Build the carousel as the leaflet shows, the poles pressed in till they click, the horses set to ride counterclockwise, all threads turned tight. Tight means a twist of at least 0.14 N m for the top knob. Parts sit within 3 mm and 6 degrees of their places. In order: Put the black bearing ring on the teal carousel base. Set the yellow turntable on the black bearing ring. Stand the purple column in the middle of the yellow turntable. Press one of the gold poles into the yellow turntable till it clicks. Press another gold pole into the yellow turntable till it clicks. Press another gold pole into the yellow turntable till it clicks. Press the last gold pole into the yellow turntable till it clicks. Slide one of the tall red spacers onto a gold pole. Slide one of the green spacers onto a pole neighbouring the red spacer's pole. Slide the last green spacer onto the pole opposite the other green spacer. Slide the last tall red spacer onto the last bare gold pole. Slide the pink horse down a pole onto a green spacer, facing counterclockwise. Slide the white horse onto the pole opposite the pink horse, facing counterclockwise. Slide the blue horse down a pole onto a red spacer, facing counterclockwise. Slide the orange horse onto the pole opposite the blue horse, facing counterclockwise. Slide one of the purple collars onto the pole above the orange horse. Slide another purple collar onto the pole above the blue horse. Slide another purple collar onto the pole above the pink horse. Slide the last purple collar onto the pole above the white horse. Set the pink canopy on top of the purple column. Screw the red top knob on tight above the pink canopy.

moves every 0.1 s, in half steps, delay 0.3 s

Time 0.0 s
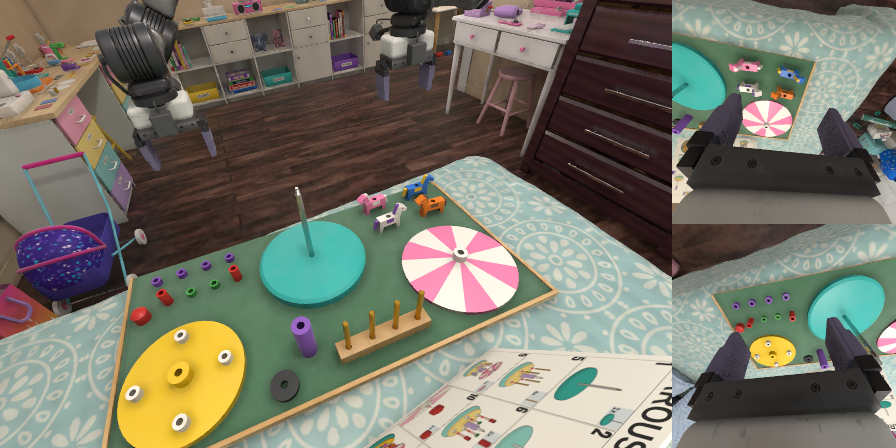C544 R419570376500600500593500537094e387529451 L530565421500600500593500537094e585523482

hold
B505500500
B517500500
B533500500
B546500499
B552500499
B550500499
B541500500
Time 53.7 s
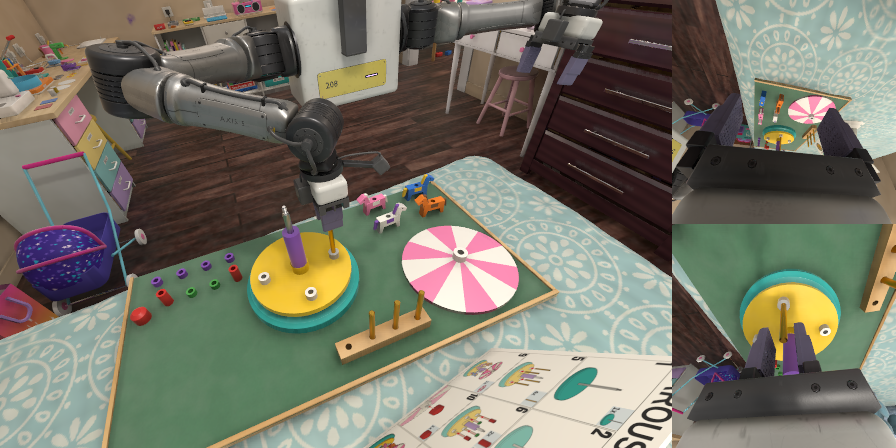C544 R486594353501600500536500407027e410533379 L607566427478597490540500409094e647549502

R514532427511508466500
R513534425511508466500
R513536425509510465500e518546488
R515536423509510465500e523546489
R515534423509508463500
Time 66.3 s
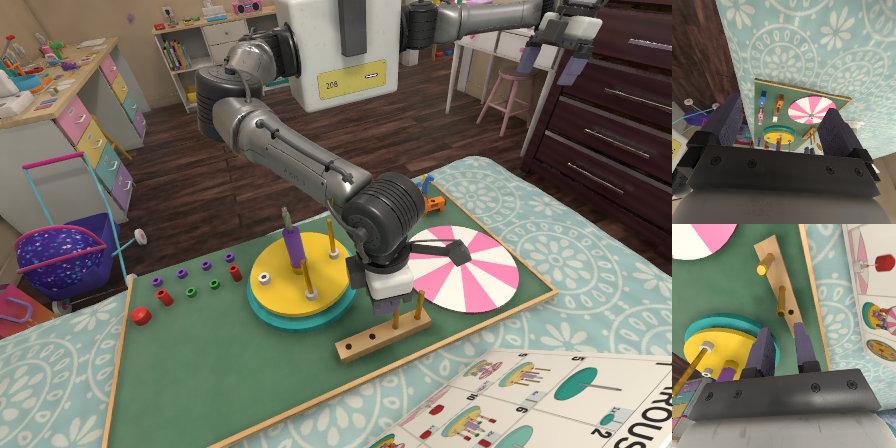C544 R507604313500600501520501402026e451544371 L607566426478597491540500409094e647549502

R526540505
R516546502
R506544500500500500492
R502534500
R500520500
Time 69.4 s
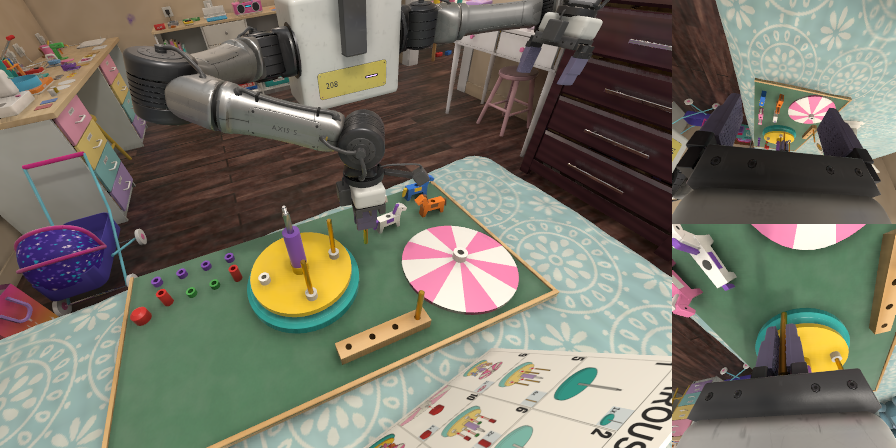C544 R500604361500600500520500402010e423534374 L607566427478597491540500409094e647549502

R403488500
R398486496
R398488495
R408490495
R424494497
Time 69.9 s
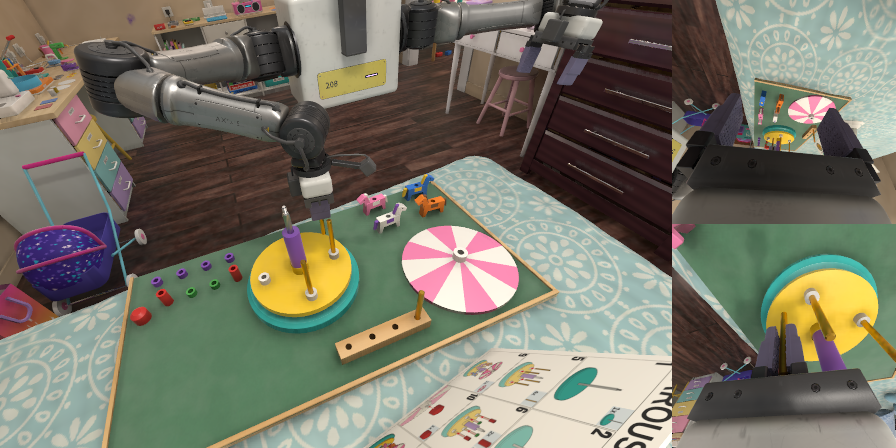C544 R475600363500600500520500402010e399534384 L607566426478597490540500409094e647549502

R449502497
R470508496
R486510498e497498505
R496506499
R500504500
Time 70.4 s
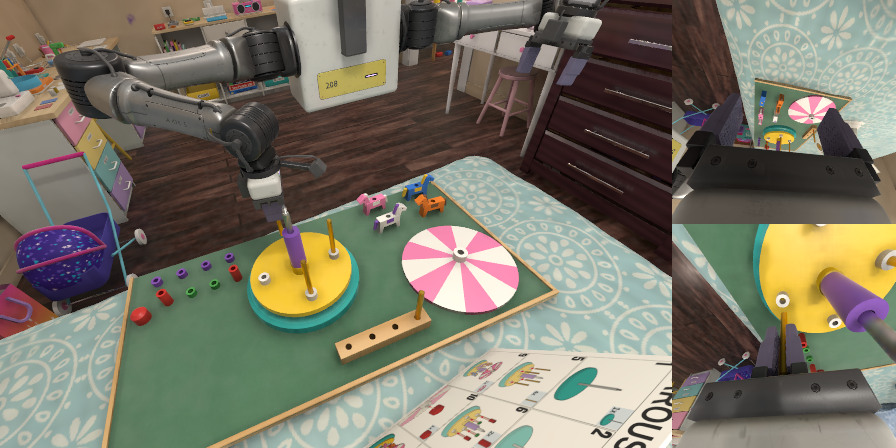C544 R458600363500600501520501402010e384538394 L607566427478597490540500409094e647549502

L500500500
hold
hold
hold
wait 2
R506502501
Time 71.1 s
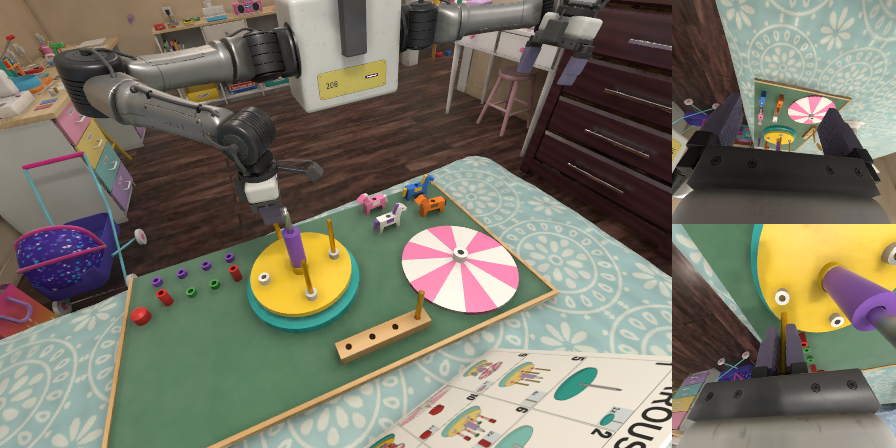C544 R457601362500600501520501402010e384537394 L607566426478597491540500409094e647549502

R512502501
R518504503500498500500
R518504503
R514504503
R510504502
R506504501
R502504499
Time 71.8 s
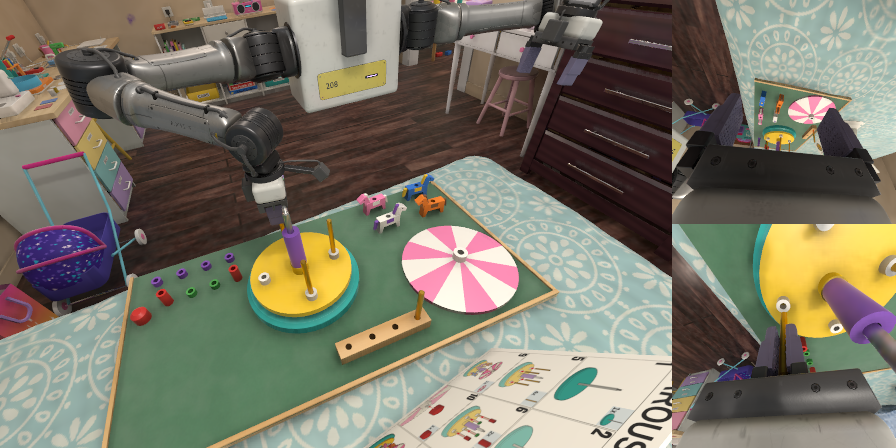C544 R461602363500600501521501402010e387537392 L608566426478597491540500409094e647549502

R500506500
R500506500
R500508500
R500510500
R500514500
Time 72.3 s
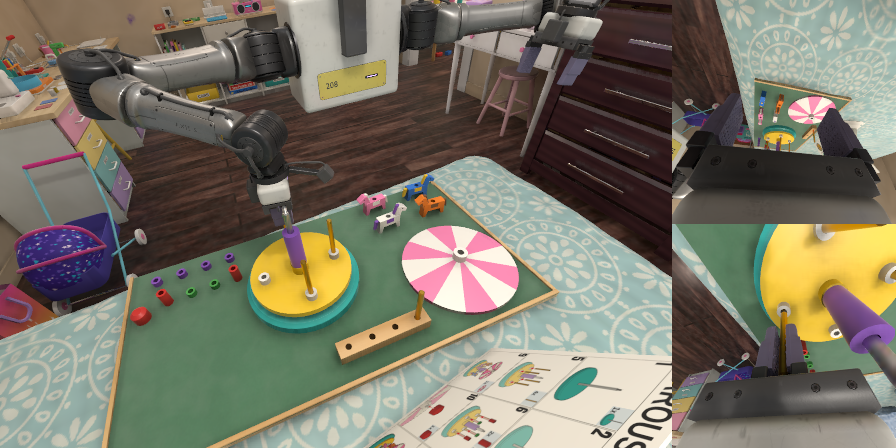C544 R462603363500600501521501402010e387537391 L607566426478597491540500409094e647549502

R500516500
R500518500
R500520500
R500520500
R500520500
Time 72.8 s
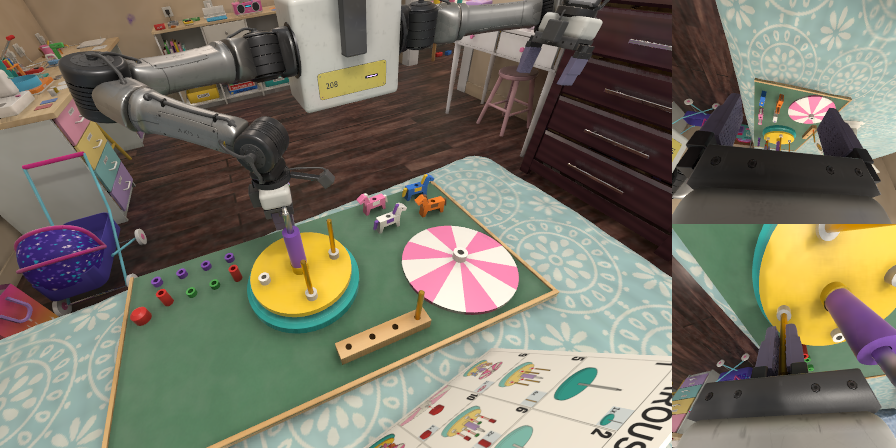C544 R462606363500600501521501402010e388539390 L607566427478597491540500409094e647549502

R500522500
hold
R500512500
R500502500
R500494500
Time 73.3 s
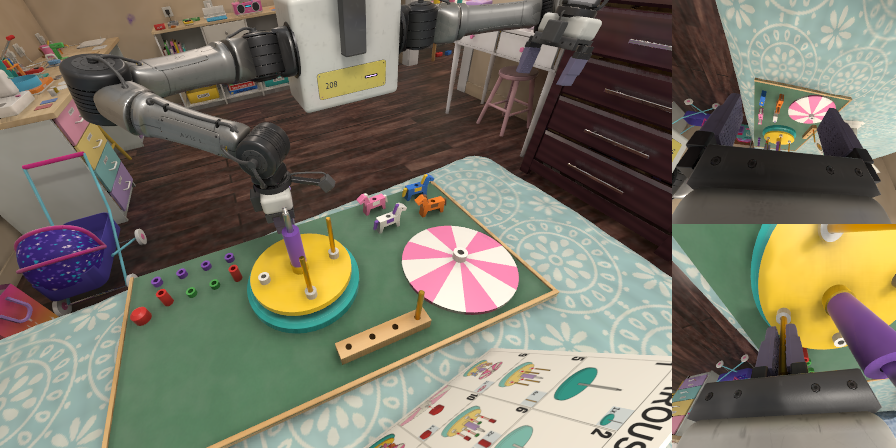C544 R462608363500600500521500402010e388540390 L607566426478597490540500409094e647549502

R500486500
R500490500
R500492498498500500500
hold
hold
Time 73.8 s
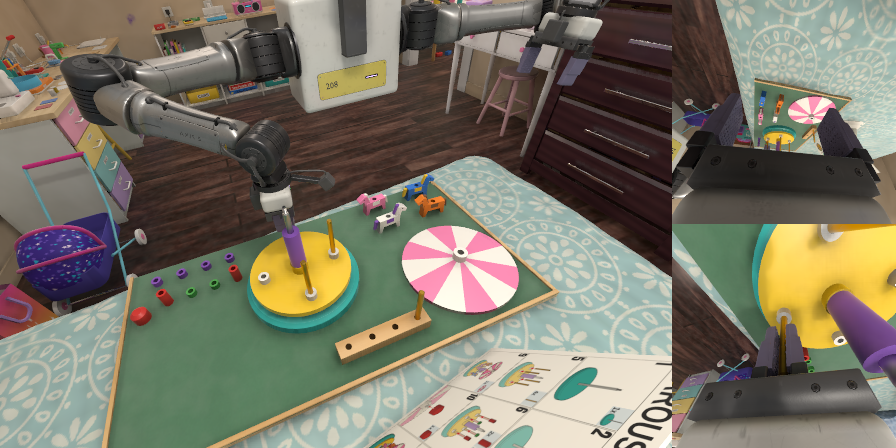C544 R462607363500600501521501402010e388539390 L608566427478597491540500409094e647549502

hold
R500502500
R500506500498500500510
R500506500498500500508
hold
hold
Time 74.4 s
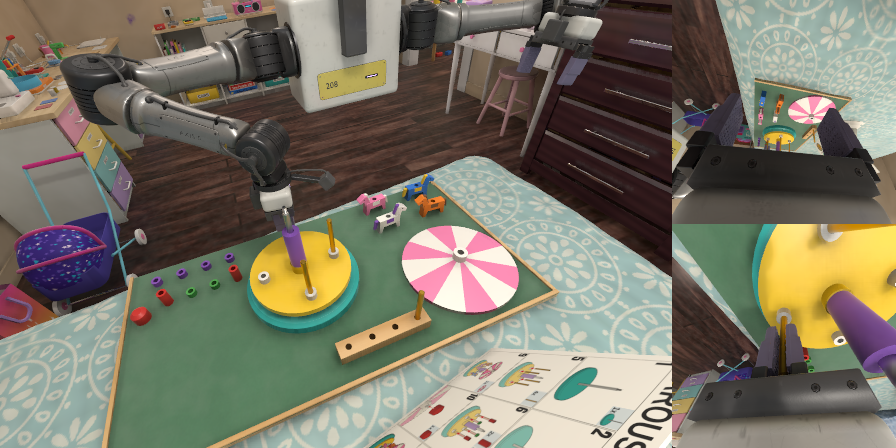C544 R462607363500600501521501402010e388539390 L607566427478597491540500409094e647549502

hold
hold
R500496500500500500507
R500480500
R500458500500500500509e494480507
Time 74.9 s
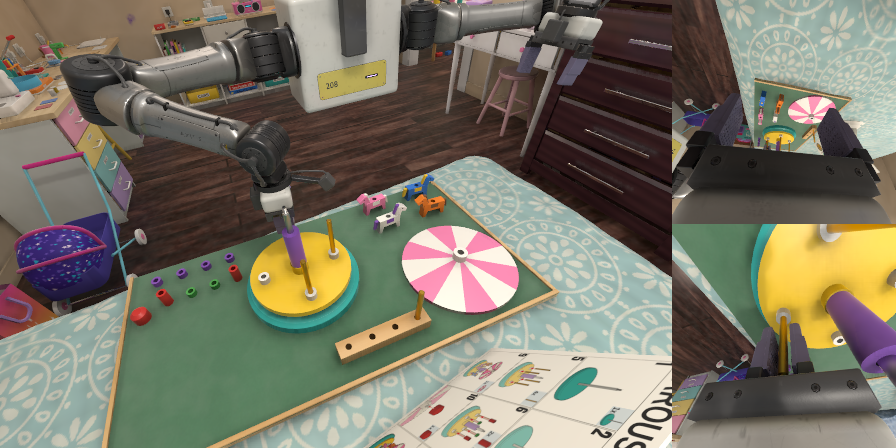C544 R462607363500600500521500402018e388540390 L607566426478597491540500409094e647549502

R500432498e491470510
R504418499e498468508
R522430502e511472497
R545452503e534472482
R572478502e558472465
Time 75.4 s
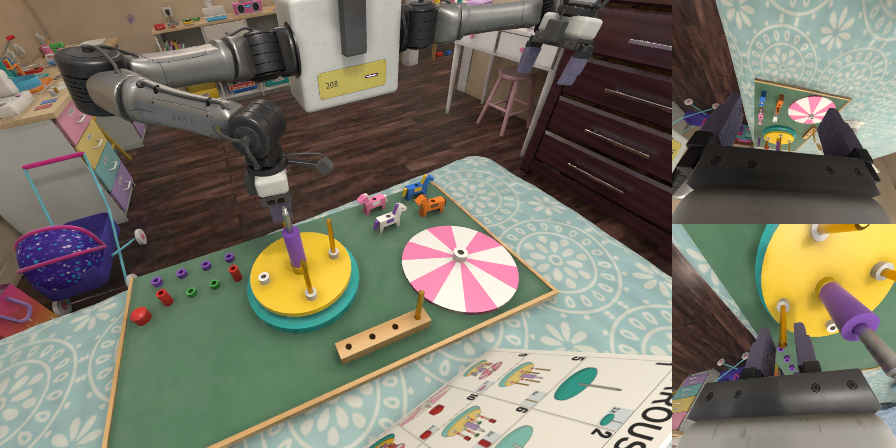C544 R462594363500600500520500402027e387534392 L607566427478597490540500409094e647549502

R594492497e582476455
R604500488e595482452
R605502477e600488455
R601500462e601492462
R593500450e597498469
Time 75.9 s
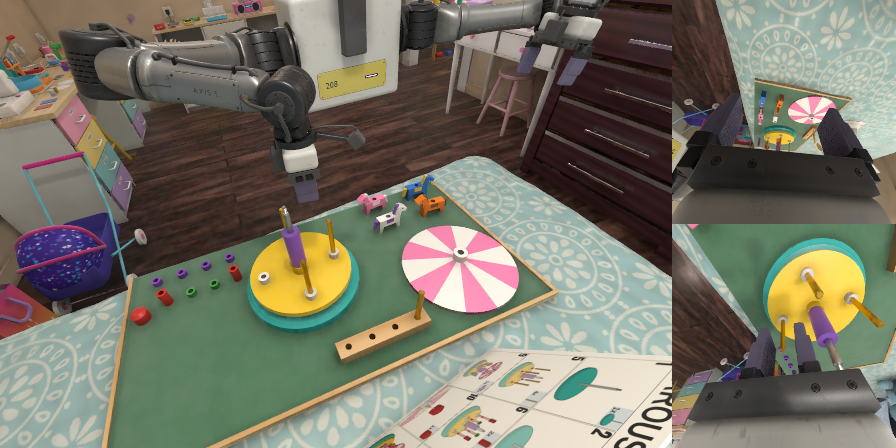C544 R482587362500600500521500402027e404528383 L607566427478597491540500409094e647549502

R584504437e593506474
R574510428e588514479
R562516419e583524482
R551526412e580530485
R540536407e577538489
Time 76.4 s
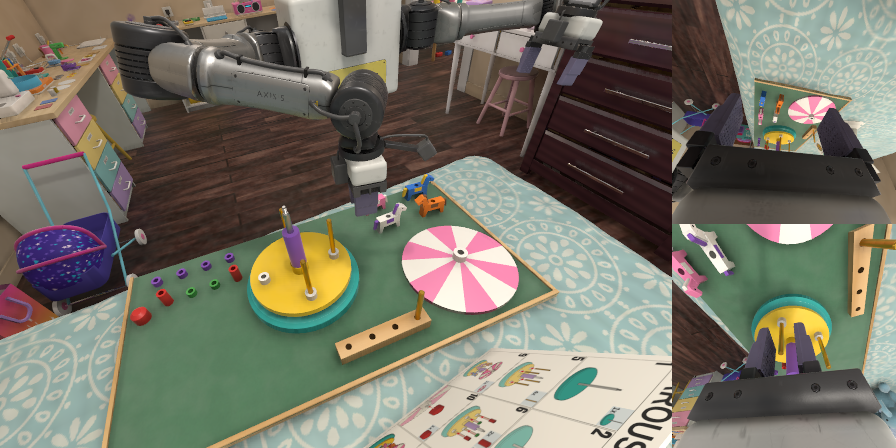C544 R507588348499600501520501402027e431528374 L607566426478597491540500409094e647549502

R528542406e572544494
R516544415e565546496
R507542432e554542499
R501534455
R499526473
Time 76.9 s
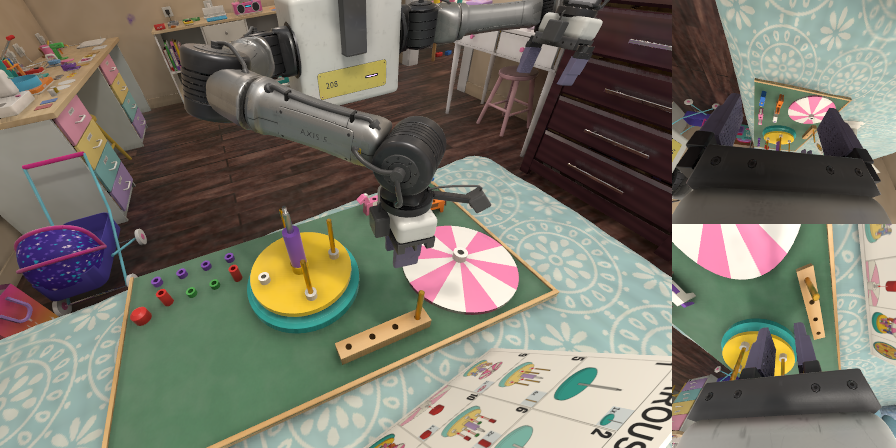C544 R517597324500600501521501402027e452539372 L608566426478597491540500409094e647549502

R498516485
R498510493
R499506498
hold
hold
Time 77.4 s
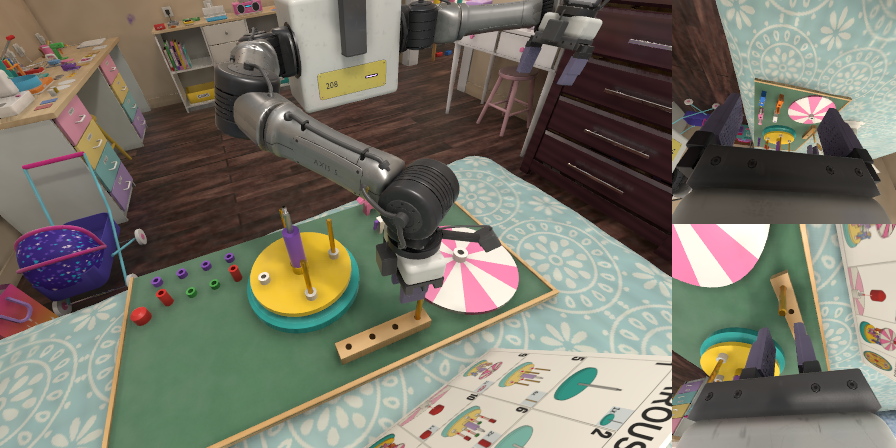C544 R518603318500600500521500402027e458544372 L607566427478597491540500409094e647549502

hold
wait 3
R512514501
R522528504
R530536506500502500500
R528540505
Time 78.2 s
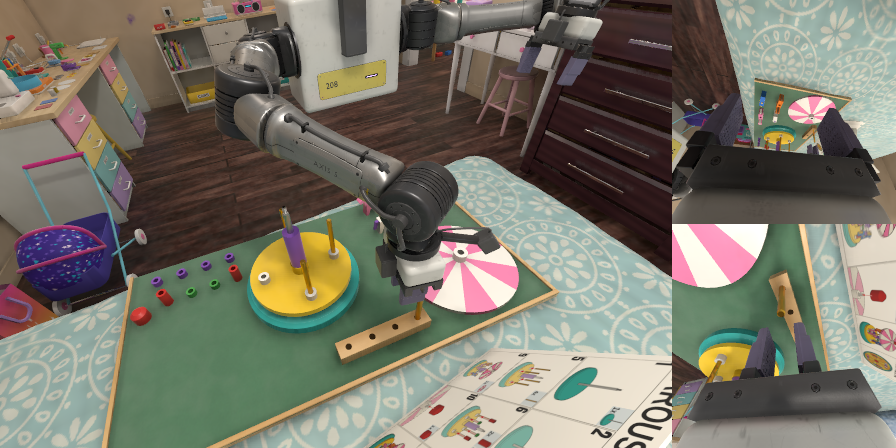C544 R518604317500600500520500402027e458544372 L607566427478597491540500409094e647549502

R518546503
R506546501500500498492
R500534500
R500520500500500500500
hold
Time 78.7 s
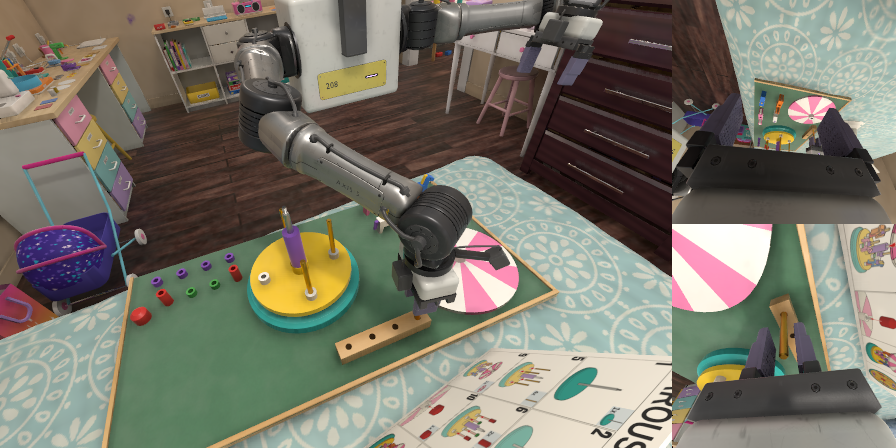C544 R524615318500600500520500402027e465551373 L608566427478597491540500409094e647549502

R500502500
R500500500500500500482
R498502500
R500502500
hold
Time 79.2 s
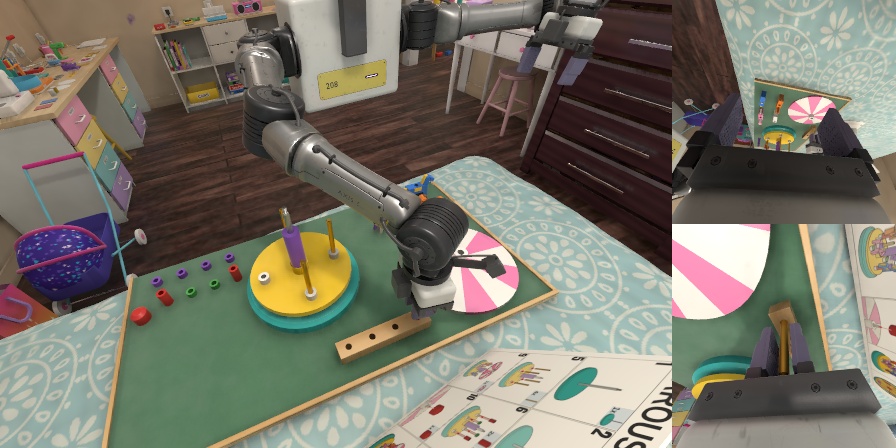C544 R524619318500600500520500402010e466555373 L608566426478597491540500409094e647549502

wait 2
R500482500
R498462500e495472497
R492448498e486462497
R481450495e479464495
R454464488
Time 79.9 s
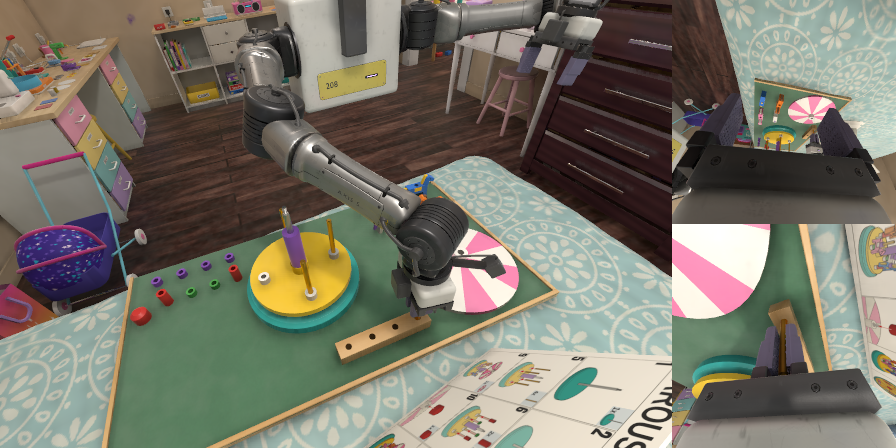C544 R524616318500600500520500402010e465552373 L608566427478597491540500409094e647549502

R428482484
R408490479
R400490479
R399488484
R399486493e410480506
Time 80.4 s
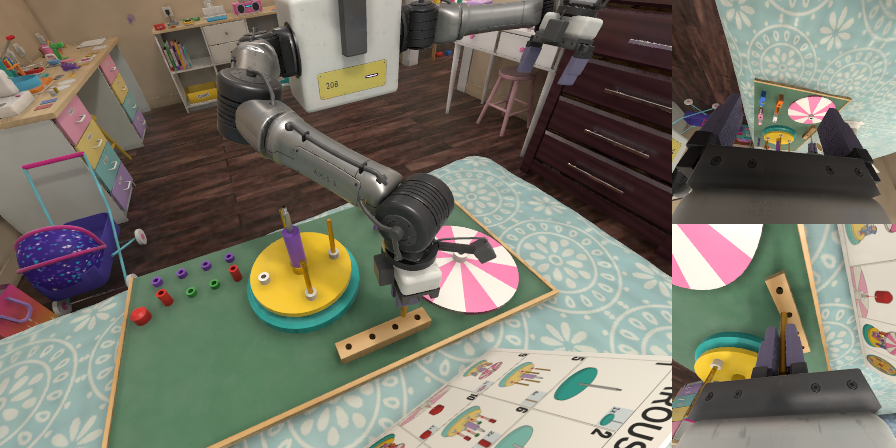C544 R512607316500600500520500402010e451546371 L608566427478597490540500409094e647549502

R399486507e407476509
R400486520
R403486533
R408484545
R414484554
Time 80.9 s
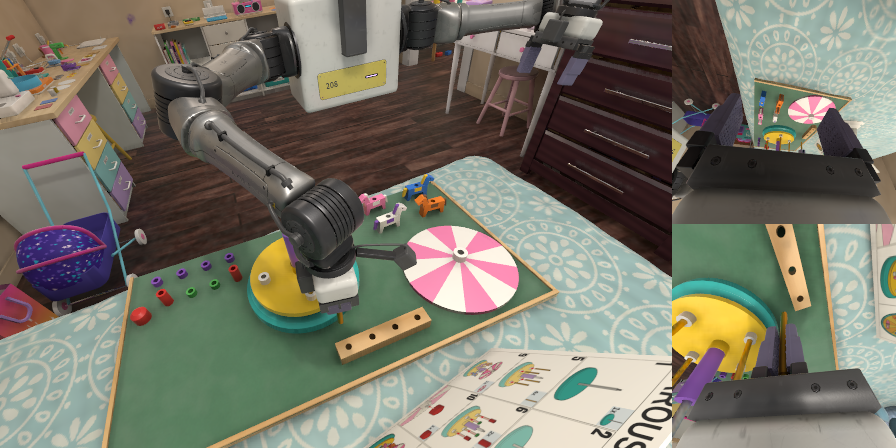C544 R484604314501600500520500402010e426541373 L608566426478597490540500409094e647549502

R417484557e405486542
R428488554e419488541
R443490543
R462500529
R479506517
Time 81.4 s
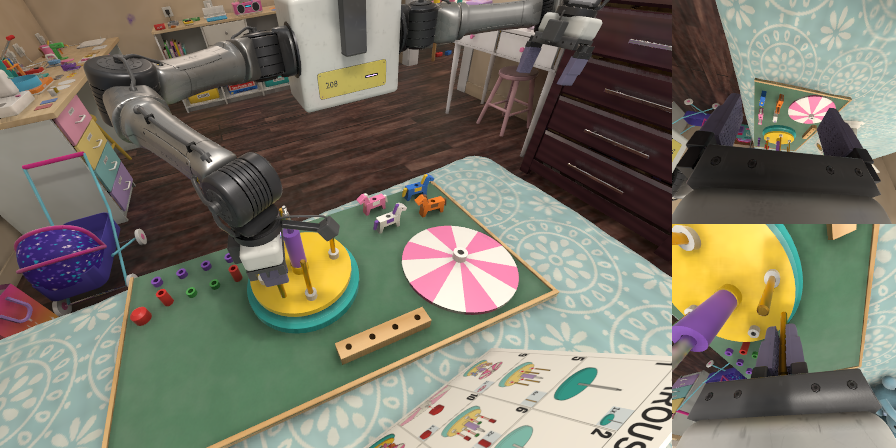C544 R462600326501600500520500402010e403538381 L607566427478597490540500409094e647549502

R492508508
R496506501
R498504500
R500504500
hold
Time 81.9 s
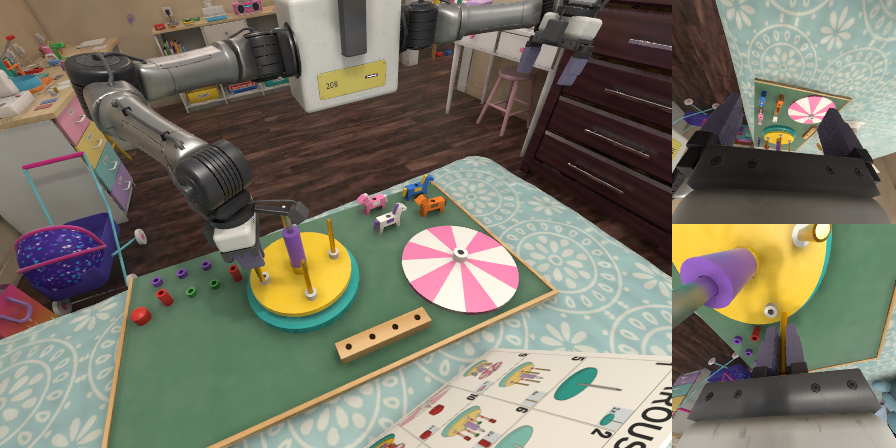C544 R453600334500600501520500402010e393538387 L608566427478597490540500409094e647549502

R500500500
hold
hold
hold
R498500508500498500500
R498502516
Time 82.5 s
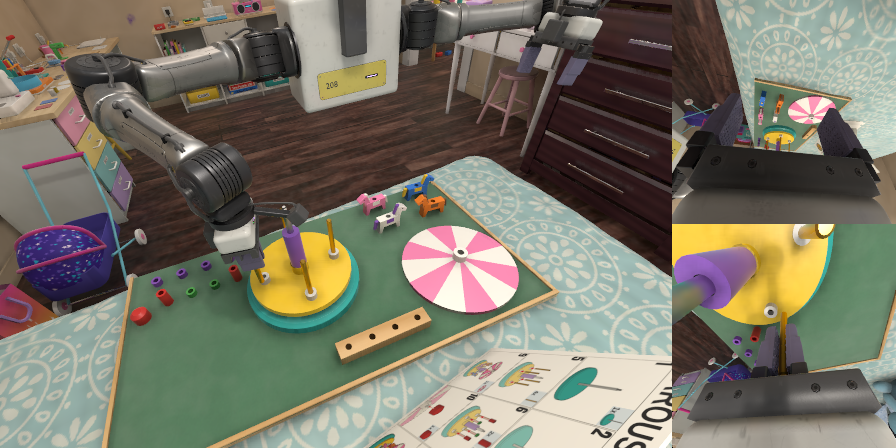C544 R452601334500600501520500402010e393539387 L607566427478597491540500409094e647549502

R497504520
R495504521
R496504517
R497504512
R499506506
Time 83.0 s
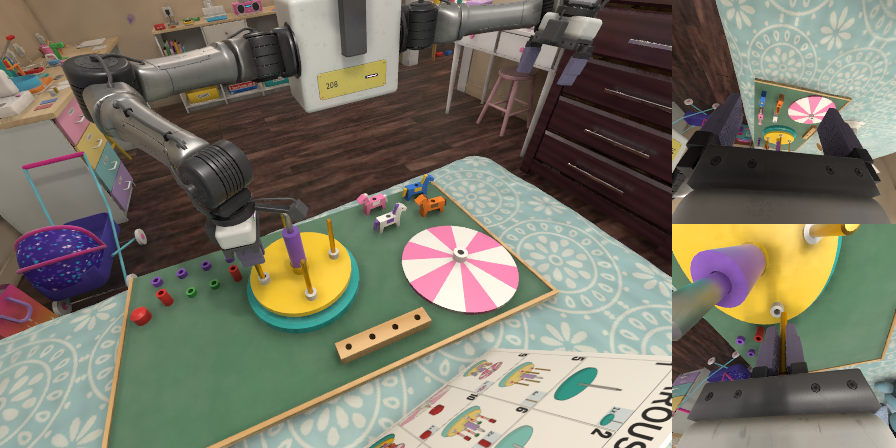C544 R452601337500600500520500402010e390539389 L607566427478597491540500409094e647549502

R500506502
R500506500
R500506500
R500508500
R500510500
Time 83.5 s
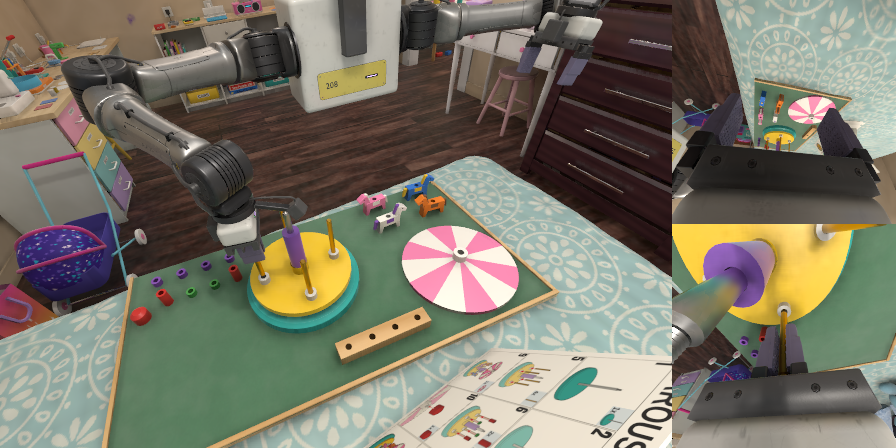C544 R451603339500600501520500402010e389540389 L607566427478597491540500409094e647549502

R500512500
R500516500
R500520500
R500522500498500500500
R500520500
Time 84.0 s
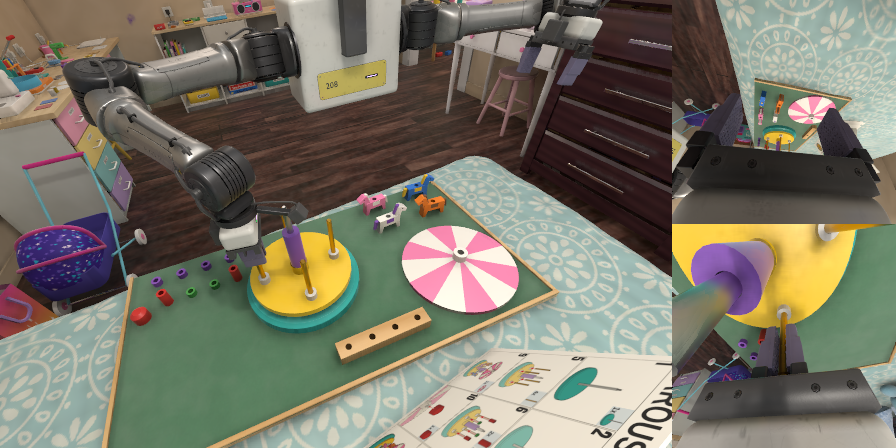C544 R451605339500600500520500402010e389541389 L607566427478597491540500409094e647549502

R500520502e502498499
R500522502e505498497
Re505504495
R499512504
R499502506
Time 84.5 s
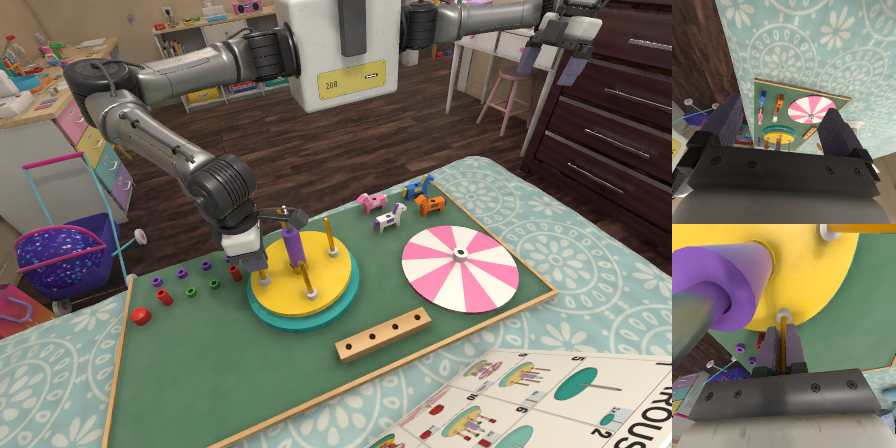C544 R451608339501600500521500402010e390541389 L607566426478597490540500409094e647549502

R499492504
R499486504
R500488500
hold
hold
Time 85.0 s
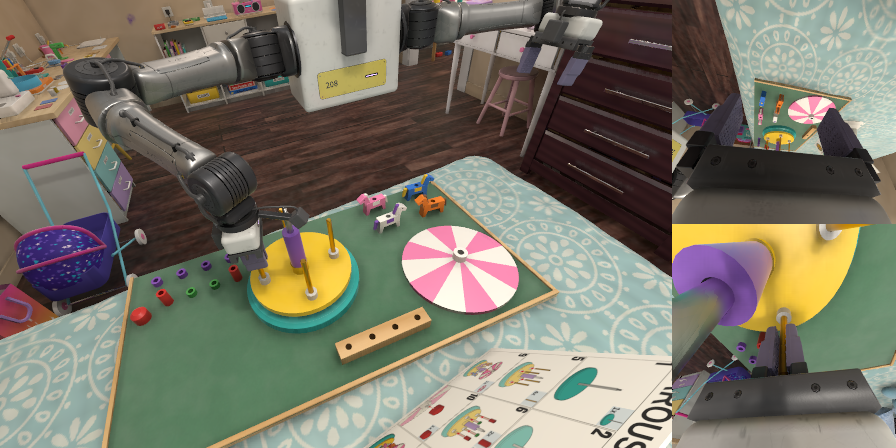C544 R451607339500600499520500402010e389541389 L608566427478597491540500409094e647549502

hold
R500496500
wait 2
R500502500
R500508500500500498510
R500506500500500498508
